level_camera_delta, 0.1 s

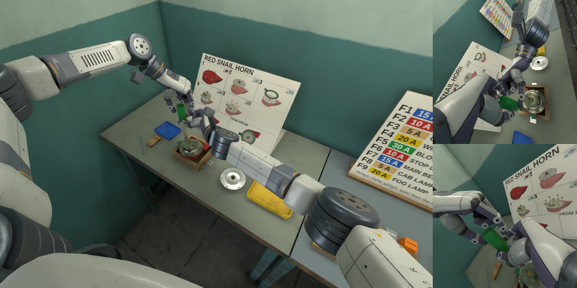R -115 480 553, -89 31 34, 36 0 93, 11, tips 15 28 124, 15 64 126, 6 45 62, -10 42 56, -22 42 51. L -118 439 555, 0 100 0, -100 0 -3, 24, tips 15 -20 124, 15 -74 126, 6 -43 74, -10 -40 66, -22 -39 59. Base. Head 24 48. Camera 645, 0 74 67, 100 0 0

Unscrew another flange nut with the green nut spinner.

R501500500500500500489t501514496i502486496m500500500r500500500l501500500 L501500500500557500499t500500500i500500500m500500500r500500500l500500500 B500500500 E499500
